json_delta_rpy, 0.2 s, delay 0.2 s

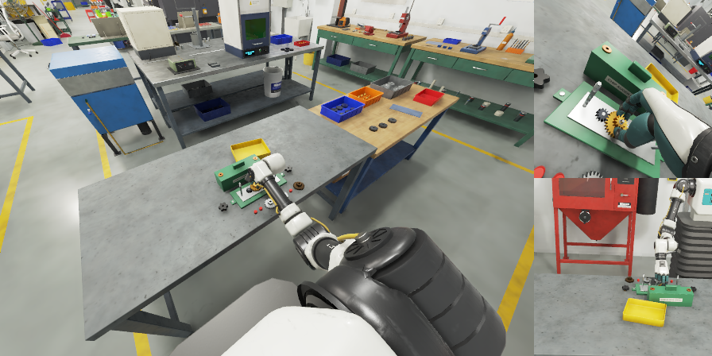R 551 -336 46, 0 3 -100, 100 3 0, 19, tips 15 29 124, 23 63 125, 6 63 125, -10 43 56, -22 42 51. Base. Head -36 47. Camera 56 -50 708, 55 -39 -74, -58 -81 0

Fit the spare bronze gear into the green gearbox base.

{"arm": {"grip": 0.24, "thumb": {"thumb_x": -0.3, "thumb_y": -6.9, "thumb_z": 1.5}, "index": {"index_x": -0.1, "index_y": 5.2, "index_z": 0.6}, "middle": {"middle_x": 0.0, "middle_y": 5.2, "middle_z": 0.6}}}
